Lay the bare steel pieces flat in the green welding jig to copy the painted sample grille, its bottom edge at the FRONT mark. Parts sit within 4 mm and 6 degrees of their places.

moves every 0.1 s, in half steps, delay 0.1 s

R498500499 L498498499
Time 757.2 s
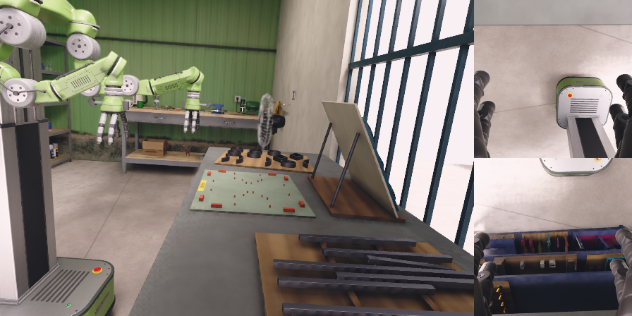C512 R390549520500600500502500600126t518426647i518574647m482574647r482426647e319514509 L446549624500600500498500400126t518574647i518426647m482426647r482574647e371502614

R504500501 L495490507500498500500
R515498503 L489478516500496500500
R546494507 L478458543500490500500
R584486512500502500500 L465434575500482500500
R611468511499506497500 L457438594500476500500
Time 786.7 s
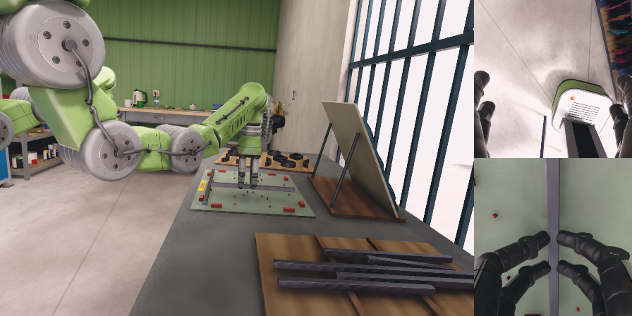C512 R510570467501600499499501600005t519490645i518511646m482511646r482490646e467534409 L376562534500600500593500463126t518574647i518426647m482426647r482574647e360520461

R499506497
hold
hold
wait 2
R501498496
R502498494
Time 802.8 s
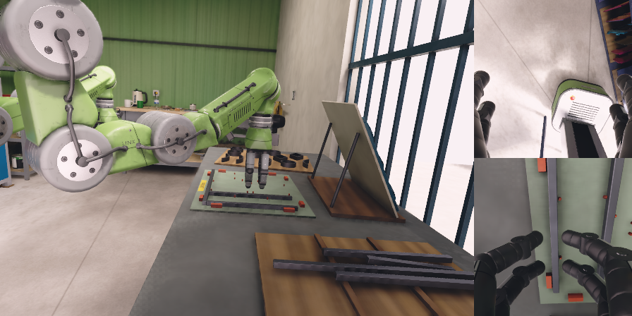C512 R515560446500600500500500600018t518483646i518517647m482518647r482483646e465526396 L376561534500600500593500463126t518574647i518426647m482426647r482574647e360520463

B540515502
B545517502
B547518502
B545517502
B540515502
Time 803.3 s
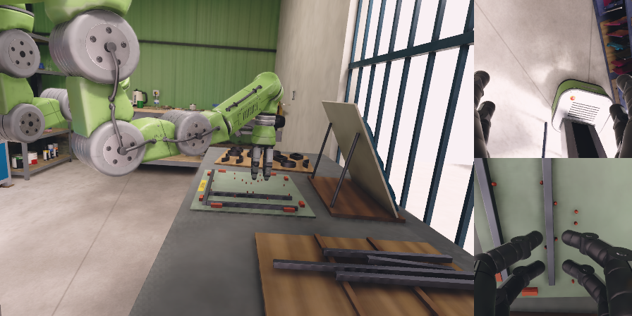C512 R521561472500600500500500600019t518482646i518517647m482518647r482483646e471526420 L382562559500600500593500463126t518574647i518426647m482426647r482574647e366520486

B533512502
B523509501
B512504501
hold
hold
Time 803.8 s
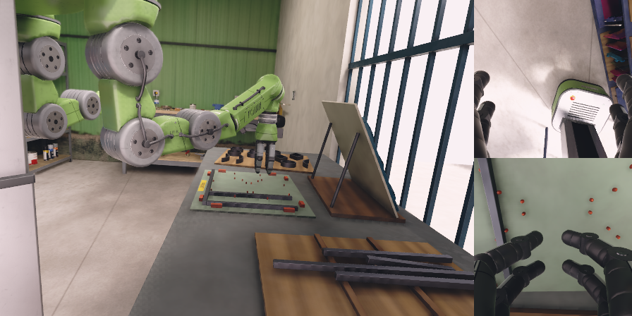C512 R524561489500600499499501600019t518482646i518517647m482518647r482483646e474526436 L385562575500600500593500464126t518574647i518426647m482426647r482574647e369520501

hold
hold
hold
hold
hold
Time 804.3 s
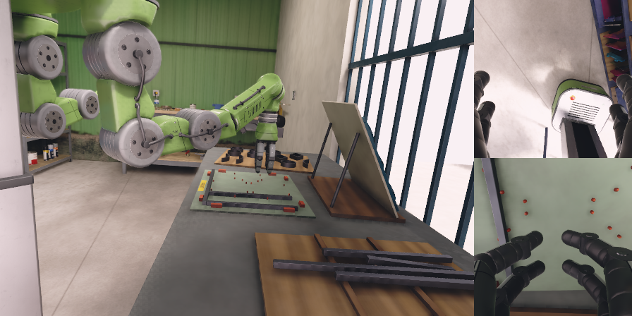C512 R524560488500600500499500600019t518482646i518517647m482518647r482483646e475526436 L384561574500600500593500464126t518574647i518426647m482426647r482574647e369520501

hold
hold
hold
R502500490
R506500477
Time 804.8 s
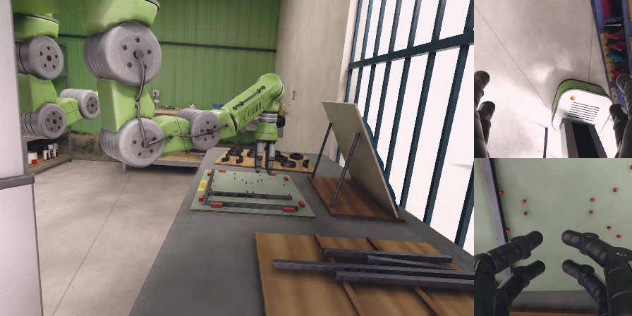C512 R524560488500600500499500600019t518482646i518517647m482518647r482483646e475526436 L384561574500600500593500464126t518574647i518426647m482426647r482574647e369520501

R516498448
R526498416
R533500396
R540500386
R544500384
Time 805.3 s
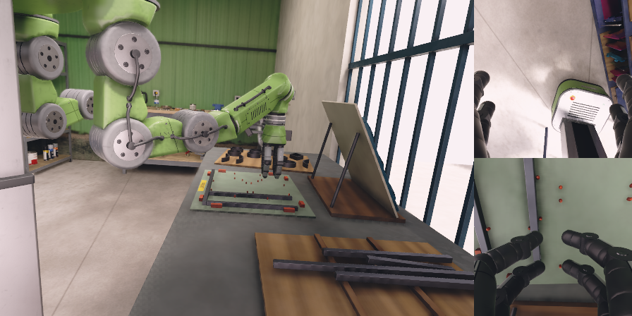C512 R530561471500600501499499600019t518482646i518517647m482518647r482483646e473526426 L384561574500600500593500464126t518574647i518426647m482426647r482574647e369520501

R545500385e504486456 Le501502503
R547500387
R550500389
R553500391
R557498393
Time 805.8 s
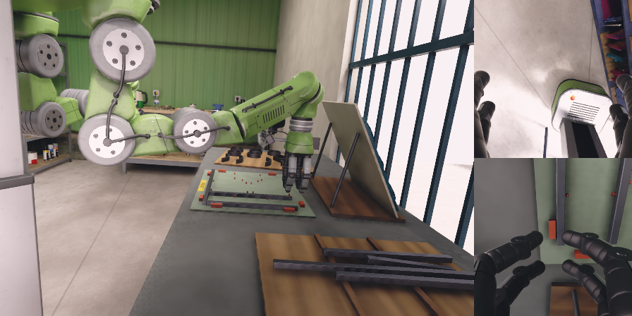C512 R542561440499600501499499600019t518482646i518517647m482518647r482483646e475524414 L384561574500600500593500464126t518574647i518426647m482426647r482574647e369520502

R561500394
R564498396
R567498400
R571498401
R574498403
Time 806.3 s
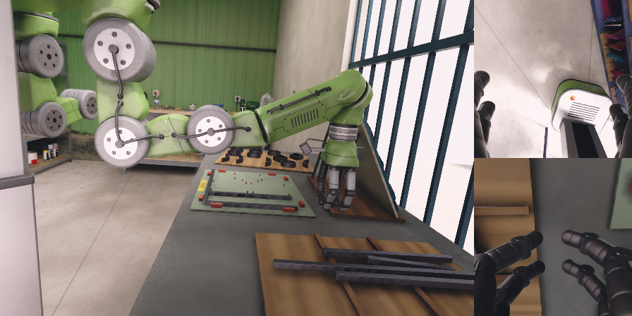C512 R560561412499600501499499600019t518482646i518517647m482518647r482483646e487521405 L385561574500600500593500464126t518574647i518426647m482426647r482574647e369520502

R573498405
R569498414
R561502426
R542516449
R521528473
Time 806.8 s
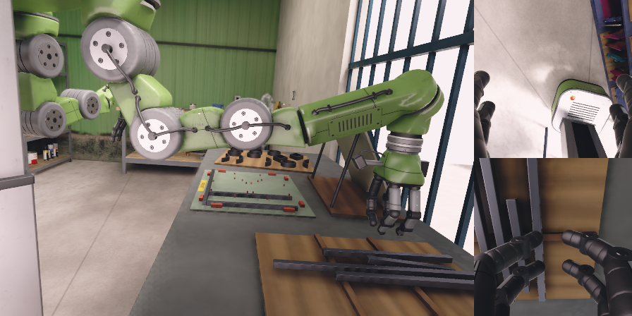C512 R579562387498600501499499600019t518482646i518517647m482518647r482483646e505515395 L385561574500600500593500464126t518574647i518426647m482426647r482574647e369520501

R507526490
R500518500
R496510502
R497502501
hold
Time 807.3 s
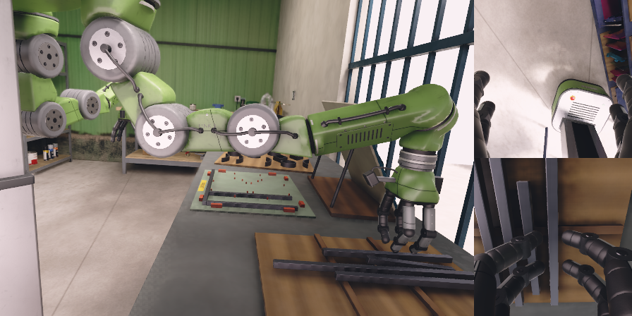C512 R582568384499600500499500600019t518482646i518517647m482518647r482483646e507519393 L385561574500600500593500464126t518574647i518426647m482426647r482574647e369520502

hold
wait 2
R496496502
hold
hold
R497498501
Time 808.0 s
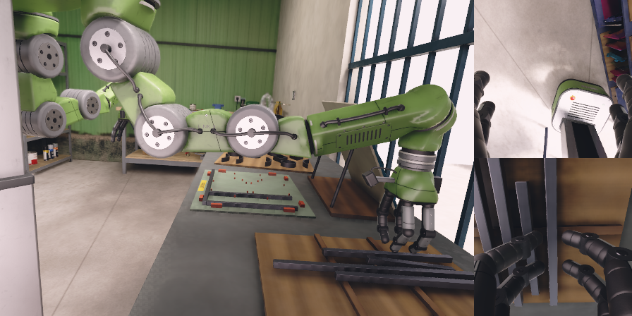C512 R582568384500600500499500600019t518482646i518517647m482518647r482483646e507519393 L385561574500600500593500464126t518574647i518426647m482426647r482574647e369520502

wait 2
R494500501
R492506504
R495516504501502498500
R496524502
R497516505500500500500
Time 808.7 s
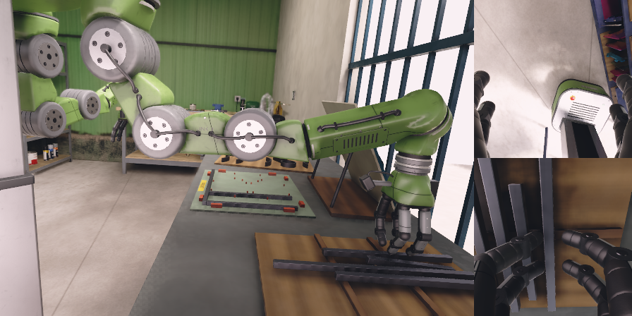C512 R582571385500600500500500600019t518482646i518517647m482518647r482483646e506521394 L385561574500600500593500464126t518574647i518426647m482426647r482574647e369520502

R497504508
R498498510
R498498510
R498498503t500501500
R496498495
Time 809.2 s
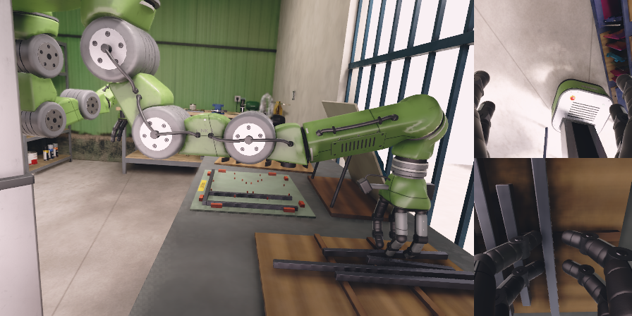C512 R582572387500600500500500600020t518482647i518517647m482518647r482482646e506522395 L385561574500600500593500464126t518574647i518426647m482426647r482574647e369520502

R497500493
R498502496i500497500m500496500r500502500
R498502496t500499500i500495500m500494500r500505500
R498500496
Ri500495500m500494500r500505500
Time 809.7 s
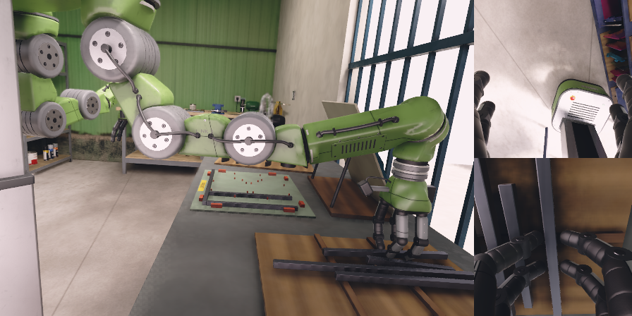C512 R582573386500600500500500600016t518482647i518514647m482514647r482485646e506523394 L385561574500600500593500464126t518574647i518426647m482426647r482574647e369520501

R497498498i500495500m500499499r500505500
Ri500495500m500499499r500501500
Rt500501499i500498499m500496498r500502499
Rt500510496i500486493m500483493r500514493
Rt500522490i500471482m500467482r500530483
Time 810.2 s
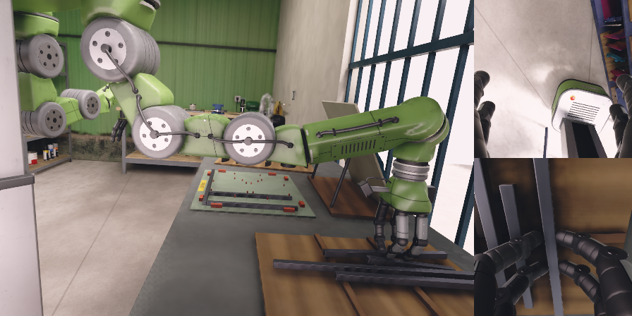C512 R582573386500600500500500600012t518482646i518510647m482513647r482487647e506523394 L385561574500600500593500464126t518574647i518426647m482426647r482574647e369520501

Rt500531483i500459468m500455467r500543468
Rt500531481i500457465m500454463r500546464
Ri500458466m500455464
hold
Rt500529482r500545465
hold
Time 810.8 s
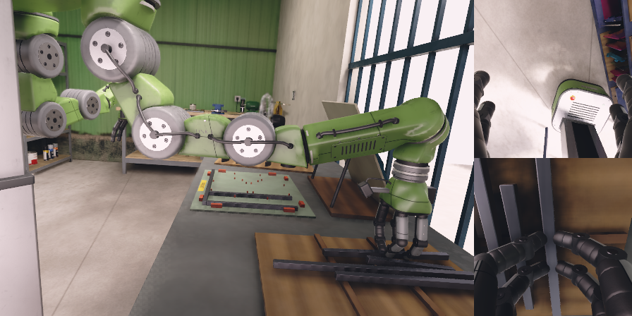C512 R582573385500600500500500600005t518487644i518508645m482510646r482489646e506523394 L385561574500600500593500464126t518574647i518426647m482426647r482574647e369520502

R496490499
R494478501
R484468513
R466462532
R444468553
R426482575
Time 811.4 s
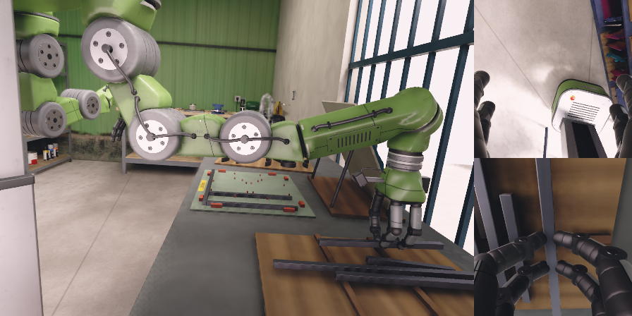C512 R578568389501600500500500600005t518487644i518508645m482509646r482489646e503522396 L385561574500600500593500464126t518574647i518426647m482426647r482574647e369520502

R415494587499502502500
R415498592
R415498595
R420498595e437500532 Le502502501
R424500596502502504500
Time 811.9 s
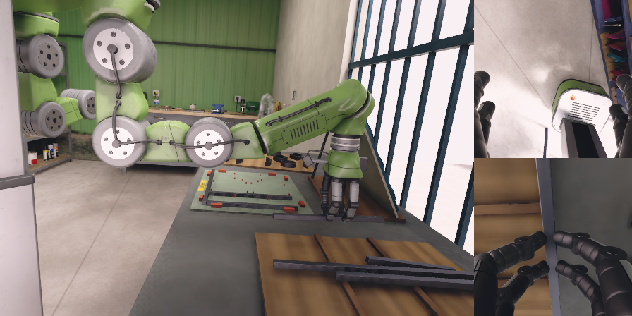C512 R559566409502600499500501600005t518487644i518508645m482509646r482489646e483528405 L385561574500600500593500464126t518574647i518426647m482426647r482574647e369520501

R429500599
R434500603
R438498603
R443498607501502503500
R448498610
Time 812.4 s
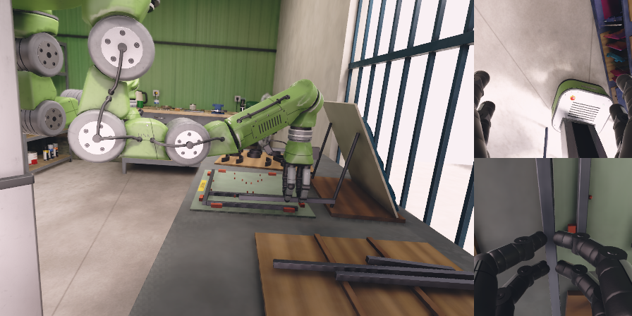C512 R539566440501600500501500600005t518487644i518508645m482509646r482489646e471530413 L385561574500600500593500464126t518574647i518426647m482426647r482574647e369520502

R454500609
R457498611
R462498615
R467498618502502501500
R472496617
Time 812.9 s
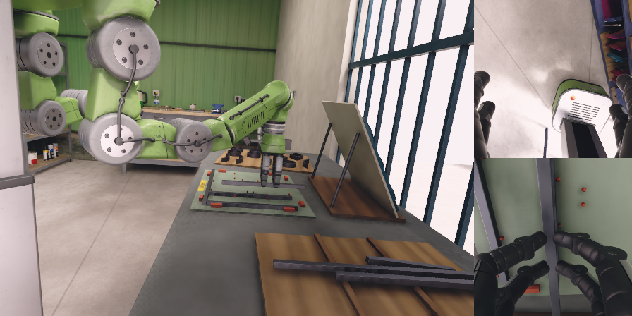C512 R528566467500600499502501600005t518487644i518508645m482509646r482489646e471531426 L385561574500600500593500464126t518574647i518426647m482426647r482574647e369520501

R476496619
R477496618
R479496614
R483502595
R487516564
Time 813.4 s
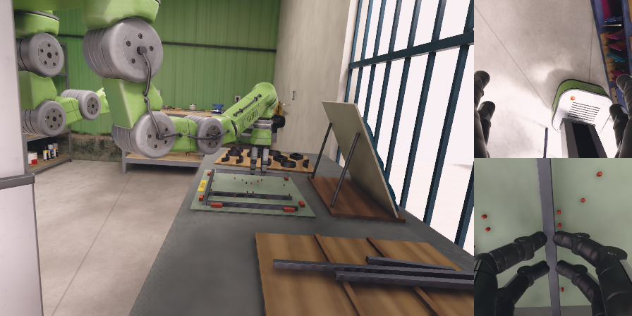C512 R521567504499600498503502600005t518487644i518508645m482509646r482489646e477530447 L385562574500600500593500464126t518574647i518426647m482426647r482574647e369520501

R494522533
R499518509503502499500
R498512499
R499504497503500499500
hold
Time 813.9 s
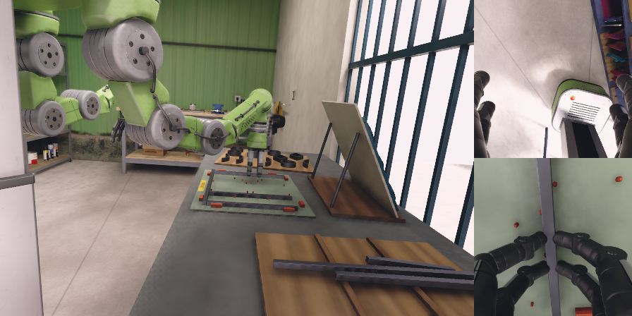C512 R519572513499600499504501600005t518487644i518508645m482509646r482489646e477533453 L384561574500600500593500464126t518574647i518426647m482426647r482574647e369520501

hold
hold
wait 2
R501496496
hold
hold
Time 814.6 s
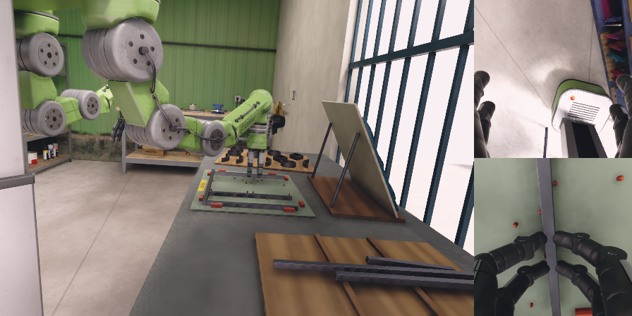C512 R519572513500600500504500600005t518487644i518508645m482509646r482489646e477533453 L384561574500600500593500464126t518574647i518426647m482426647r482574647e369520501

hold
R499498497
R499502497502500501500
R499506497
R498508496
R495508497
R494506498
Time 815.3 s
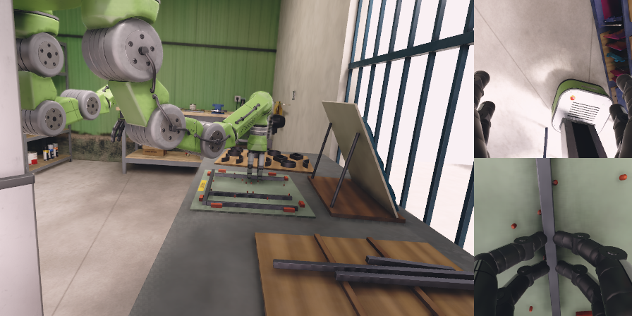C512 R519574513499600500504500600005t518487644i518508645m482509646r482489646e477535452 L385561574500600500593500464126t518574647i518426647m482426647r482574647e369520501

R492504497
R492506497t500523488i500466478m500463475r500536477
R494508498t500508497i500487495m500485494r500514495
Rt500499500i500500501m500500501r500500501
Rt500499500i500501500m500501500r500499501
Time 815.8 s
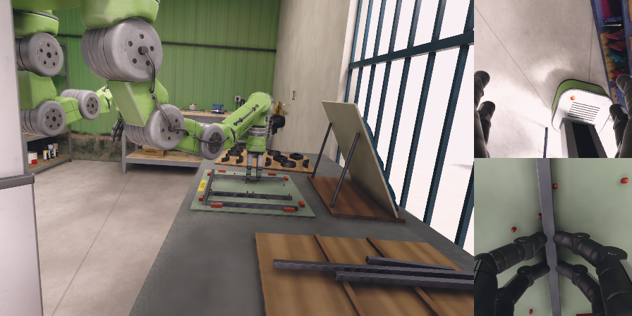C512 R519575513500600501504499600006t518487645i518508646m482510646r482489645e477535452 L384561574500600500593500464126t518574647i518426647m482426647r482574647e369520501

Rt500499500
Ri500499498r500499500
hold
Rr500498501
Rt500500499i500497498m500497498
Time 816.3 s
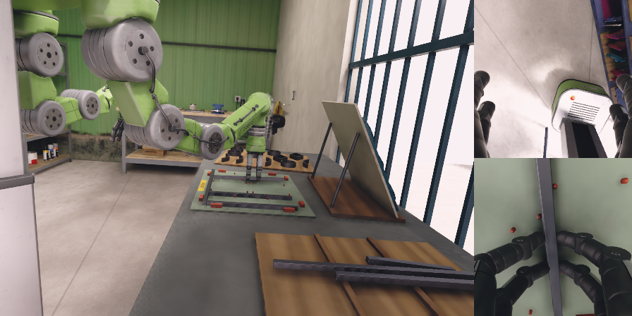C512 R519575513500600501504499600011t518485645i518511646m482513647r482488644e477535452 L385561574500600500593500464126t518574647i518426647m482426647r482574647e369520501

Rr500498502
R497500498m500496498
R497492498i500497499r500498502
R498476496r500498502
R498460496t500501501i500500501m500500501
R498464496i500506501m500506501r500498500
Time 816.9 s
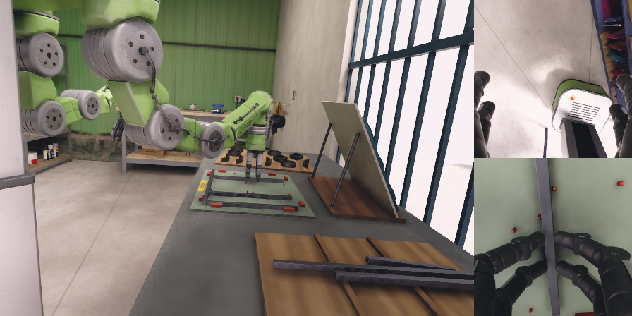C512 R518573513499600501504500600008t518485644i518509644m482510645r482486646e477534452 L384562574500600500593500464126t518574647i518426647m482426647r482574647e369520501

R499478497t500500502i500507502
R499488497t500499502i500507502m500506501
Rt500498501i500504501r500499500
Rr500499500
Ri500501500
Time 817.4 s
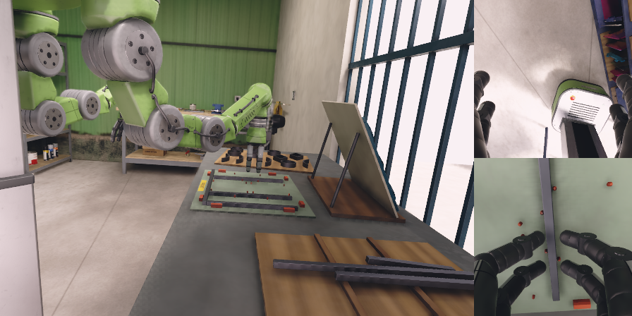C512 R518567513499600501504499600016t518484646i518516647m482516647r482484646e477530453 L384561574500600500593500464126t518574647i518426647m482426647r482574647e369520501

Rt500499500i500501500m500501500r500499500
R488490496501498498500i500501500
R472484495502496497500
R454496493503494495500i500501500
R446512490503492495500
R461520493502494497500
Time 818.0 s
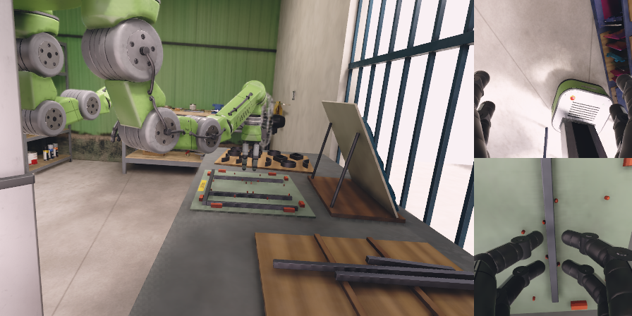C512 R513566513502600502501498600018t518483646i518517646m482517647r482483646e473532451 L385561574500600500593500464126t518574647i518426647m482426647r482574647e369520501

R485518497
R498512499
hold
hold
R498498496
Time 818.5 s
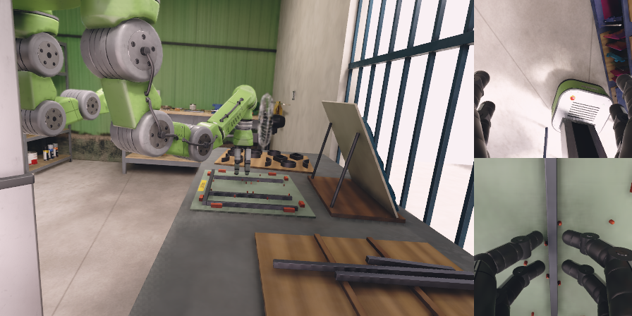C512 R508570512503600503498497600019t518483646i518518647m482517647r482483646e469537449 L385562574500600500593500464126t518574647i518426647m482426647r482574647e369520501

hold
R495502497
R494508498499500502500
R496520499
R498526499t500502500i500497500m500497500r500503500
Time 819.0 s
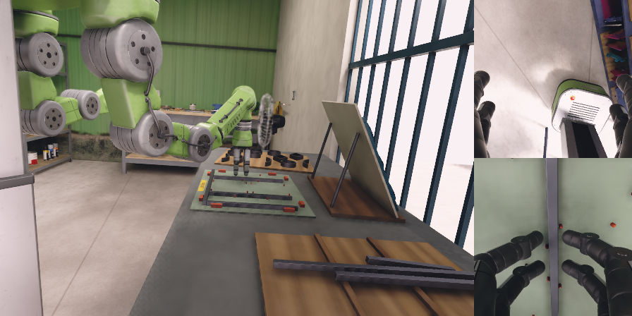C512 R507571512502600503499497600019t518483646i518518647m482517647r482483646e469537448 L384561574500600500593500464126t518574647i518426647m482426647r482574647e369520501

R499520497t500504500i500495500m500495500r500505500
Rm500495500
R501500496t500504500i500495500m500495500r500505500
Rt500504500i500495500m500495500r500505500
R499500497t500504500i500494500m500499500r500505500
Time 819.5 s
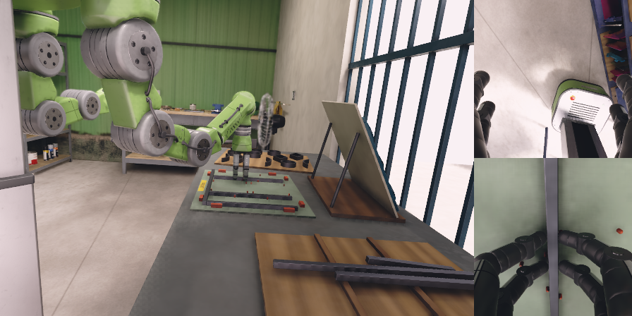C512 R507575512502600503499497600011t518487646i518514647m482513647r482487647e469540448 L384561574500600500593500464126t518574647i518426647m482426647r482574647e369520501

Rt500499500r500500499
R501500498t500508497i500487495m500487495r500512495
R505488496t500521489i500469482m500468482r500531482
R512476496497500501500t500528483i500461473m500461474r500539474
R517474497494500501500t500519488i500470479m500468478r500533478
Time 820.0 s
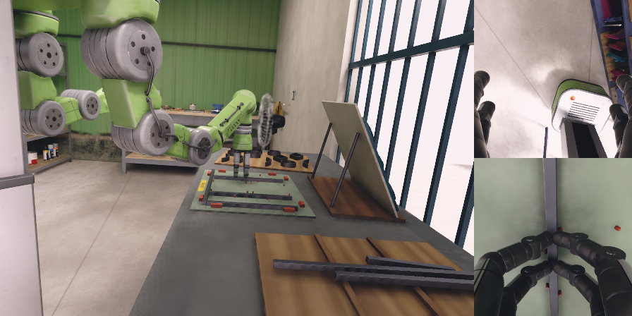C512 R507573512502600502499498600000t518494644i518507645m482507646r482492646e469539448 L384562574500600500593500464126t518574647i518426647m482426647r482574647e369520501

R518474498496500502500t500520488i500469479m500467478
R511492498t500520487i500468477m500466476r500535476
R504504498t500521486i500467476m500465475r500536475
R499506497499500497500t500522486i500466475m500464474r500537474
Rt500523485i500465474m500463473r500537473
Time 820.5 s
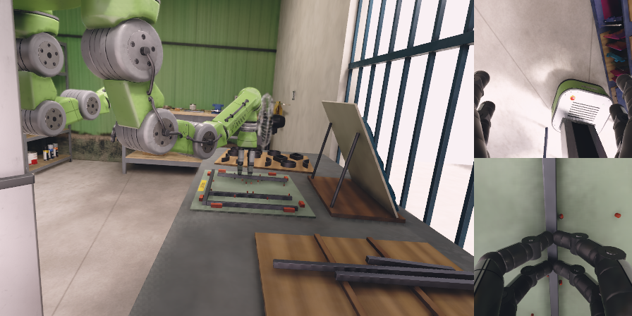C512 R511571512500600500499500600000t518494644i518507645m482507646r482492646e472535450 L385561574500600500593500464126t518574647i518426647m482426647r482574647e369520501

Ri500464473m500463472r500538472
Rt500524484i500463472m500462471r500539471
Ri500462471m500461470r500540470
R493494495501500498500t500525483i500461470m500460469r500541469
R489490495502498497500t500526482i500461468m500459467r500542467
R486488495502498494500t500527481i500460467m500459466r500542466
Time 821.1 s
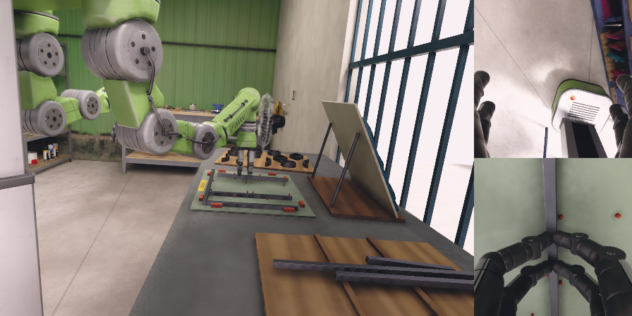C512 R510571512501600500499500600000t518494644i518507645m482507646r482492646e471535450 L385561574500600500593500464126t518574647i518426647m482426647r482574647e369520501

R486490495502498494500i500459466m500458465r500543465
R492498494
R498504496
R499510497
R499510497
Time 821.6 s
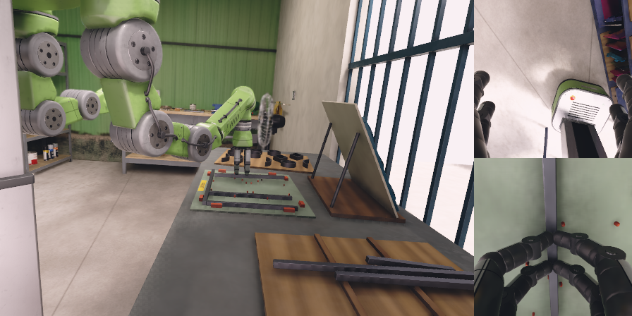C512 R508571512505600501497499600000t518494644i518507645m482507646r482492646e469537449 L384561574500600500593500464126t518574647i518426647m482426647r482574647e369520501

R497508498
R494512498
R492514497
R492516497t500527481
R492516497t500519487i500468477m500467476r500534476
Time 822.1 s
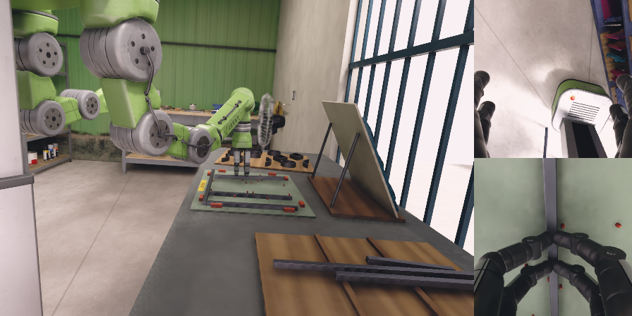C512 R507572512506600502497499600000t518494644i518507646m482507646r482492646e469538449 L384561574500600500593500464126t518574647i518426647m482426647r482574647e369520501

R492516497t500502498i500489493m500489493r500511494
Rt500489503i500507500m500507499r500493501
R496512495t500485505i500508500m500508500r500488503
Rt500483506i500509501m500509500r500485504
Rt500492502i500507501m500506501r500492502
